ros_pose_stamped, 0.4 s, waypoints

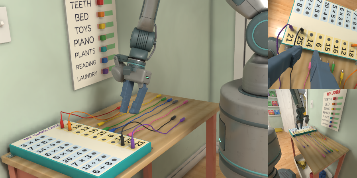R 489 -37 123, 22 33 -92, 89 -45 5, 28. Base. Camera 187 1064 535, 23 -93 -29, -97 -22 -5
pose: {position: {x: 0.4888, y: -0.0371, z: 0.1226}, orientation: {x: -0.831, y: -0.518, z: -0.184, w: 0.082}}
gripper: {position: 0.0279}
base: {forward: 0.0000, left: 0.0000, turn_left: 0.000}

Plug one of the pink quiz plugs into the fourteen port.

pose: {position: {x: 0.4903, y: -0.0889, z: 0.0900}, orientation: {x: -0.767, y: -0.501, z: -0.358, w: 0.182}}
base: {forward: 0.0002, left: -0.0001, turn_left: 0.000}
